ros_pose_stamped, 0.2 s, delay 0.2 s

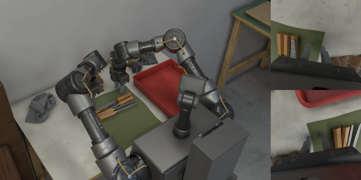R 563 -80 19, 0 0 -100, -100 2 0, 32. L 568 93 32, 0 0 -100, 100 -2 0, 32. Base. Camera -457 659 1212, 56 -46 -69, -61 -79 3
right_pose: {position: {x: 0.5634, y: -0.0795, z: 0.0188}, orientation: {x: -0.700, y: 0.714, z: 0.001, w: 0.000}}
right_gripper: {position: 0.0323}
left_pose: {position: {x: 0.5676, y: 0.0927, z: 0.0316}, orientation: {x: -0.715, y: -0.699, z: 0.001, w: 0.000}}
left_gripper: {position: 0.0324}
base: {forward: 0.0000, left: 0.0000, turn_left: 0.000}

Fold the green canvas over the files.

right_pose: {position: {x: 0.5634, y: -0.0794, z: 0.0094}, orientation: {x: -0.700, y: 0.714, z: 0.001, w: 0.002}}
left_pose: {position: {x: 0.5695, y: 0.0937, z: 0.0101}, orientation: {x: -0.715, y: -0.699, z: -0.001, w: -0.001}}
base: {forward: 0.0001, left: 0.0000, turn_left: 0.000}
